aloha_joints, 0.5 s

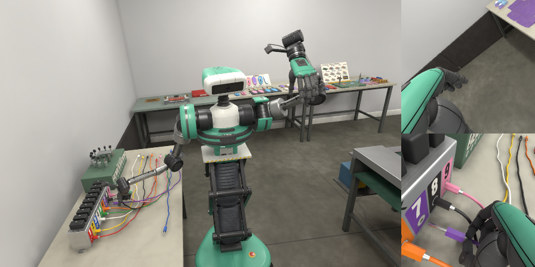R joints -12 16 55 91 -15 -101 130, 85 -666 841, 12 -32 -94, -99 0 -12, 0, tips 18 38 107, 19 54 108, 7 46 61, -10 44 55, -22 43 50. L joints 128 45 -65 87 88 -115 41, 406 223 1500, 0 0 -100, -100 0 0, 96, tips 15 12 123, 21 -106 124, 4 -106 125, -13 -107 122, -28 -104 102. Torso joints 372. Base. Camera 1262 -183 1766, -91 3 -40, 7 99 -9
[2.230, 0.793, -1.131, 1.515, 1.540, -2.006, 0.715, 1.00, 0.015, 0.012, 0.123, 0.021, -0.106, 0.124, 0.004, -0.106, 0.125, -0.013, -0.107, 0.122, -0.028, -0.104, 0.102, -0.201, 0.274, 0.962, 1.592, -0.261, -1.768, 2.262, 0.00, 0.018, 0.038, 0.107, 0.019, 0.054, 0.108, 0.007, 0.046, 0.061, -0.010, 0.044, 0.055, -0.022, 0.043, 0.050, 0.372, 0.000, 0.000, 0.000]

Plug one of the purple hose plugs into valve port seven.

[2.231, 0.792, -1.131, 1.515, 1.540, -2.007, 0.716, 1.00, 0.015, 0.012, 0.123, 0.021, -0.106, 0.124, 0.004, -0.106, 0.125, -0.013, -0.107, 0.122, -0.028, -0.104, 0.102, -0.188, 0.301, 0.970, 1.550, -0.258, -1.752, 2.253, 0.00, 0.020, 0.052, 0.098, 0.022, 0.040, 0.099, 0.007, 0.046, 0.062, -0.011, 0.043, 0.056, -0.021, 0.042, 0.051, 0.372, 0.000, 0.000, 0.000]
